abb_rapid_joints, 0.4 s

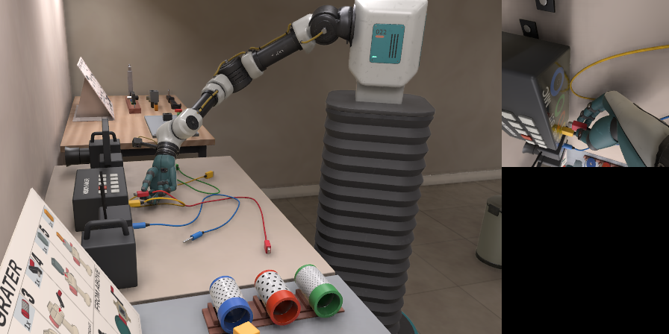R joints -15 60 79 96 -23 145, 432 -597 51, 100 4 -5, -5 7 -100, 7, tips 16 34 125, 24 56 126, 7 57 125, -10 43 56, -22 42 51. Torso joints 417. Base. Camera 1465 -107 503, -93 -19 -32, -21 98 4
MoveAbsJ [-15.4,59.9,78.8,95.5,-23.0,144.8], vmax, fine, tool0;
g_MoveTo 7.1;
Set_thumb [15.9,34.3,124.6];
Set_index [23.8,55.7,126.0];
Set_middle [6.6,57.0,124.8];
Set_ring [-10.1,43.3,55.7];
Set_little [-21.8,41.5,51.2];
Set_torso [416.7];
Set_base [0.0,0.0,0.0];

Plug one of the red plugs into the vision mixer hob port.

MoveAbsJ [-12.0,58.2,74.8,97.5,-25.0,141.0], vmax, fine, tool0;
g_MoveTo 0.0;
Set_thumb [16.0,49.3,119.6];
Set_index [21.9,47.0,122.8];
Set_middle [5.8,52.3,122.9];
Set_ring [-10.2,43.6,55.5];
Set_little [-21.4,41.5,51.2];
Set_base [0.2,0.0,0.0];
